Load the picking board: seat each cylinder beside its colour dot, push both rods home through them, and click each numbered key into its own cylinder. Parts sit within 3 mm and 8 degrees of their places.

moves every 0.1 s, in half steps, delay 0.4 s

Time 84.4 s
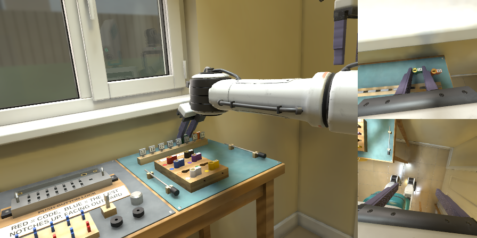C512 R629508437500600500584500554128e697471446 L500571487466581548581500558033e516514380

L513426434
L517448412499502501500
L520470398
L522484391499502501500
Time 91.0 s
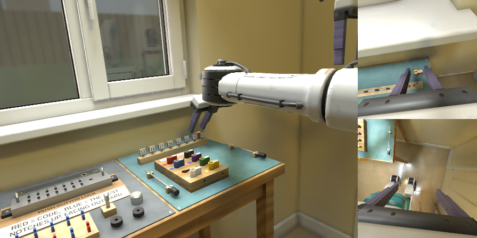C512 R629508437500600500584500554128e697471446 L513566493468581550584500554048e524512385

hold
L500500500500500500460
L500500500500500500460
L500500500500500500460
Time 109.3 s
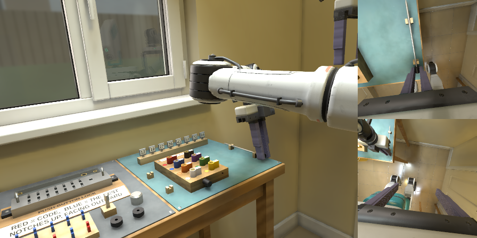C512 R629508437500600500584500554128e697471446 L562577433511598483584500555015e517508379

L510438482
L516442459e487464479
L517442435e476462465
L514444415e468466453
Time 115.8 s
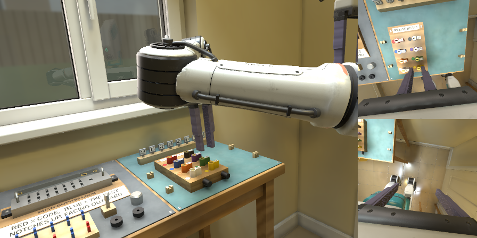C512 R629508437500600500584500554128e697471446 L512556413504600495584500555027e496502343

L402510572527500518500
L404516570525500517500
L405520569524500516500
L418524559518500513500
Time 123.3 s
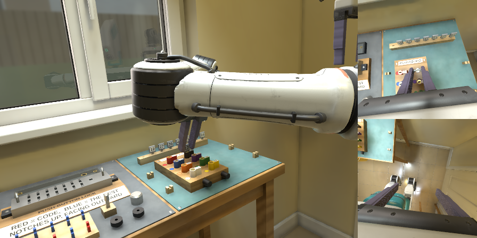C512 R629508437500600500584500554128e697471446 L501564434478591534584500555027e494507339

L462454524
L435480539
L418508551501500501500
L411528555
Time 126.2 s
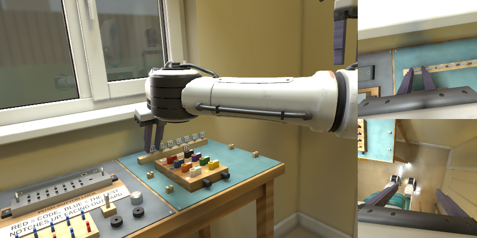C512 R629508437500600500584500554128e697471446 L471569452477591536584500555027e499510354

L500470500
L501442499
L510436490
L524446479
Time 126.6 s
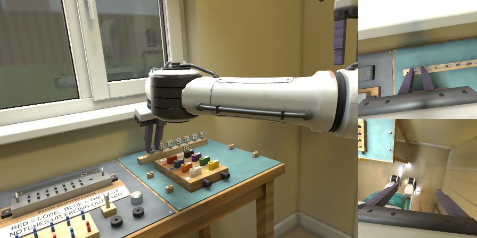C512 R629508437500600500584500554128e697471446 L471569452477591536584500555023e499510354

L548458458
L570470439501500501500
L578484431
L579494430
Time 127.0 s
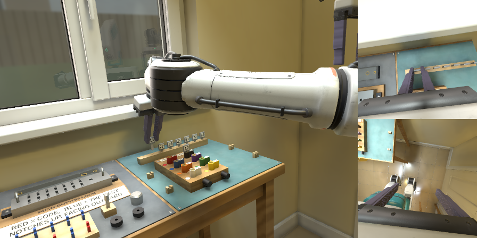C512 R629508437500600500584500554128e697471446 L473558451477590536584500555023e498505352

L582504430501500499500
L582508430
L582514430
L578518434499500499500e496500465
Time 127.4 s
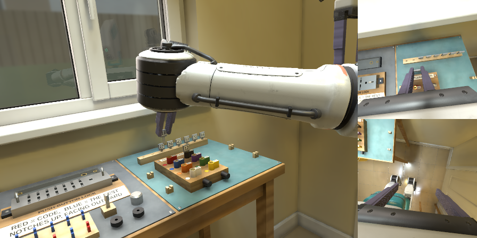C512 R629508437500600500584500554128e697471446 L488552438475589537584501555023e495503338

L555520451e499498476
L531516472
L514510489
hold
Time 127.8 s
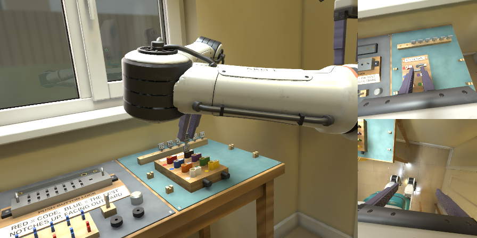C512 R629508437500600500584500554128e697471446 L506554423475589538583500555023e493504328

hold
hold
hold
hold
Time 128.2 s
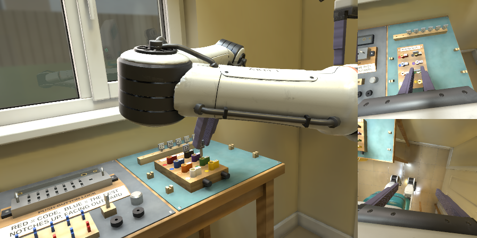C512 R629508437500600500584500554128e697471446 L512556417475589538583500555023e493504326

hold
L500504500
L500506500
L500508500
L500508500
L500508500
L500508500
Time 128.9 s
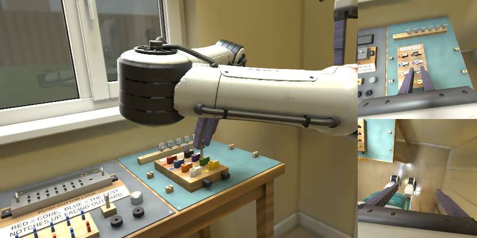C512 R629508437500600500584500554128e697471446 L512557417475589538583500555023e493504326

L500506500
hold
hold
hold
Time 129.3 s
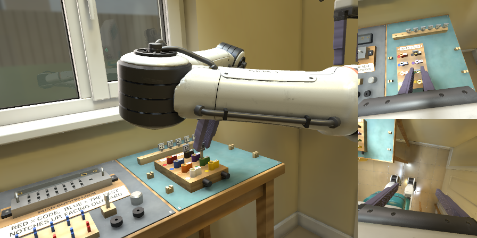C512 R629508437500600500584500554128e697471446 L512558417475589538583500555023e493505326

L500512500
L500524500
L500532500
L500532500
L500526500
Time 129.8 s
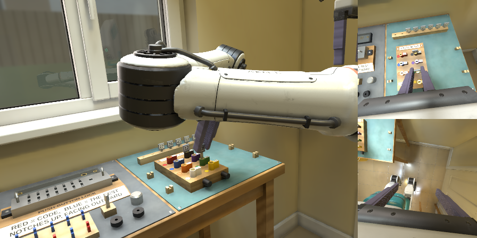C512 R629508437500600500584500554128e697471446 L512559418475589538583500555023e493505326

hold
L499510499
L499504499
L499502499
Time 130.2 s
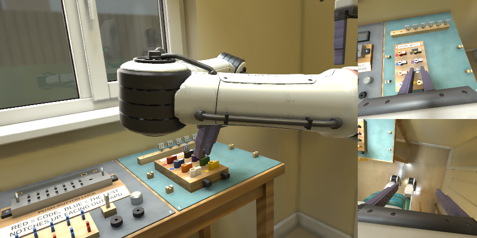C512 R629508437500600500584500554128e697471446 L512564418475589539583500555023e493507326

hold
hold
L500502500500500500510
L500502500500500500504
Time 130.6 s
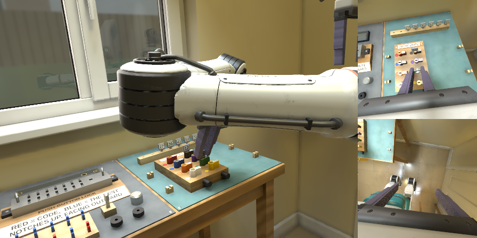C512 R629508437500600500584500554128e697471446 L512564418475589538584500555023e493507326

hold
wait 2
L500500500
L500482500
L500454500
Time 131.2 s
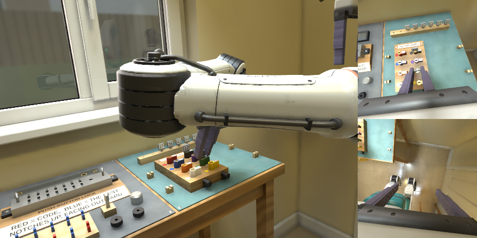C512 R629508437500600500584500554128e697471446 L512564417475589538584500555023e493507326

L486440517
L462452547
L443474573497500500500
L433496583e508490557
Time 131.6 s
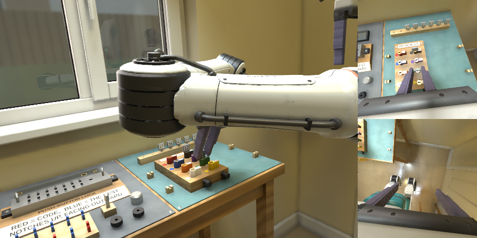C512 R629508437500600500584500554128e697471446 L512561417475589538583500555027e493506326

L432510585499500499500
L429516585
L430524586500500500500
L432528585
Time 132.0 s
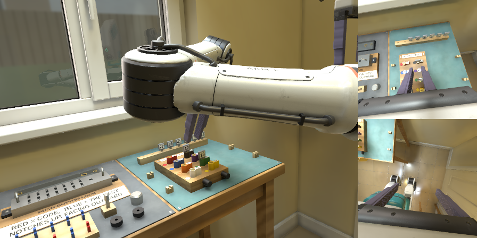C512 R629508437500600500584500554128e697471446 L503553429476590537584500555027e494503336

L440530573
L456528552501500501500
L473520530
L489508514
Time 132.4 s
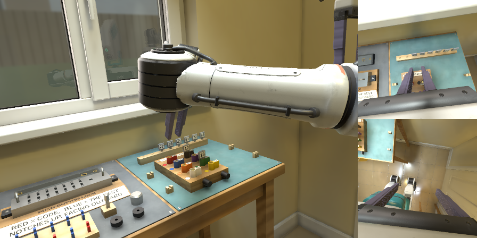C512 R629508437500600500584500554128e697471446 L488557447477591535584500555027e498505351

hold
hold
hold
hold
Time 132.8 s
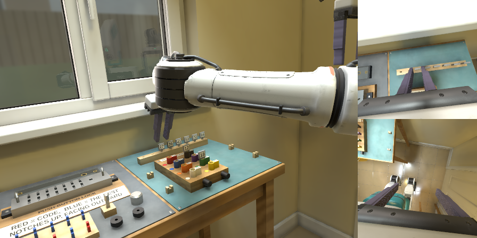C512 R629508437500600500584500554128e697471446 L479562457477591535584499555027e501507358

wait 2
L499506501
L497514503
L499530501
L500542500499500501500
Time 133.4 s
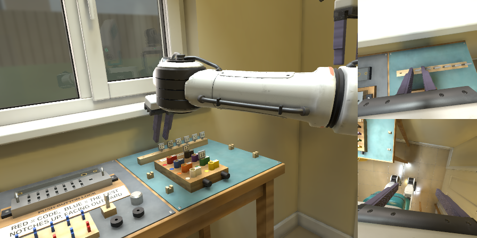C512 R629508437500600500584500554128e697471446 L479562457477590536584500555027e501507358

L500530500
L501510501
hold
hold
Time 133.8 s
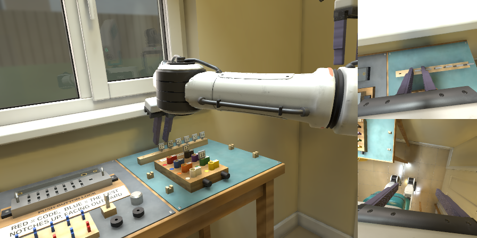C512 R629508437500600500584500554128e697471446 L479566457477590536584500555027e501510359

hold
hold
L500500500500500500473
hold
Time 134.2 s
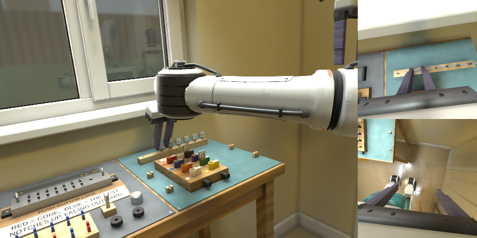C512 R629508437500600500584500554128e697471446 L479569457476591535584501555027e501510359

hold
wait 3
L500498500
L500474500
L500444500
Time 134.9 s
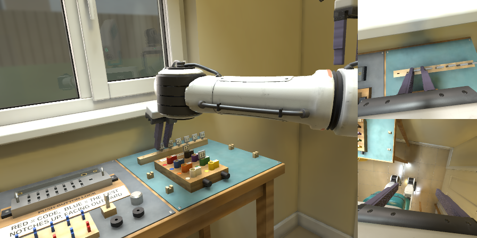C512 R629508437500600500584500554128e697471446 L479569457476591535584501555023e501510359

L506430492
L514430480
L533436459
L550444437501500499500
L561460422
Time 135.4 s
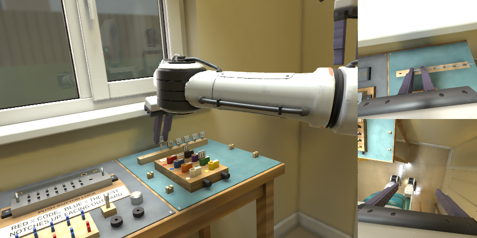C512 R629508437500600500584500554128e697471446 L480559457476590535584501555023e501506358

L565476415500500500500e480484429
L568488413500500500500e483490429
L570498411500500500500e486498432
L568508413e489502438
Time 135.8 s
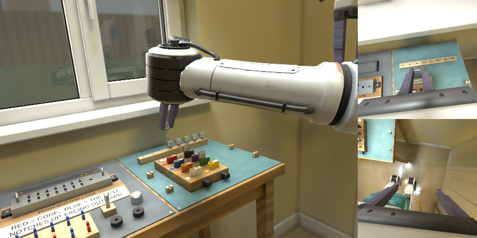C512 R629508437500600500584500554128e697471446 L489547444476590537584500555023e497501346

L567516414e492506443
L565532418499500499500e493512448
L561548422500500500500e496516453
L543548446
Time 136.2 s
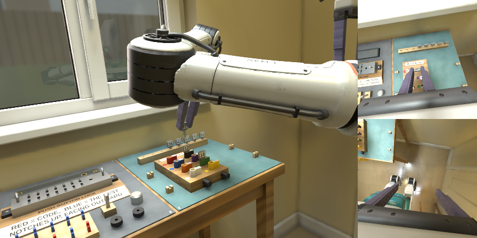C512 R629508437500600500584500554128e697471446 L504546425475589538584500555023e494500331

L520538475
L506524492
hold
hold
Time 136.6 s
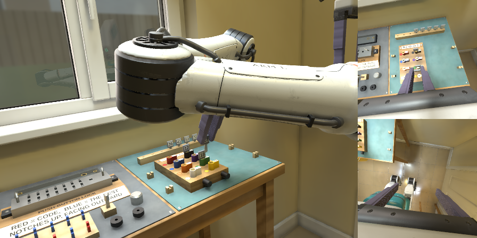C512 R629508437500600500584500554128e697471446 L516553411474588539584500555023e493502323

L501500501
hold
hold
hold
hold
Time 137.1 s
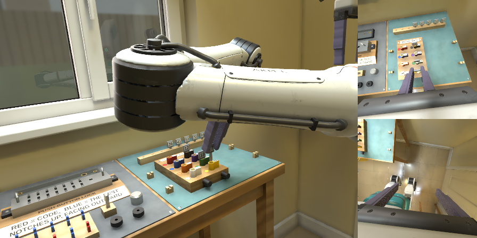C512 R629508437500600500584500554128e697471446 L517557409475589538584500555023e493504321

L499502499
L499506499
L499508499
L499506499
L500508500
L500510500
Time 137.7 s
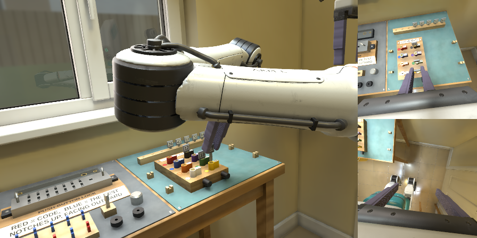C512 R629508437500600500584500554128e697471446 L517557409475589538584500555023e493504321

hold
hold
L500500500
hold
